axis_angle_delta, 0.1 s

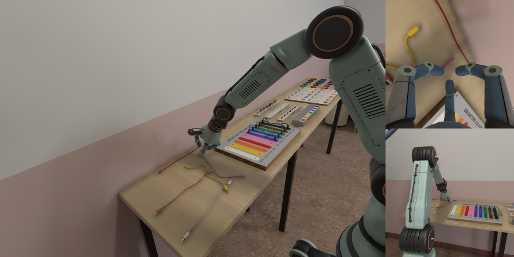R 567 51 45, 52 0 -85, 41 -87 26, 25, tips 0 -20 132, 18 10 133, -18 11 132. Base. Camera 53 584 495, 66 -62 -42, -72 -69 -9

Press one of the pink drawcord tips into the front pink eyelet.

position: 1.4 -0.2 -1.6; rotation: -0.19 0.06 -0.98 2.7; gripper: 0.5; thumb: 0.0 0.7 -0.4; index: -0.9 -0.5 -0.6; middle: 0.9 -0.5 -0.6
base: 0.0 0.0 0.0
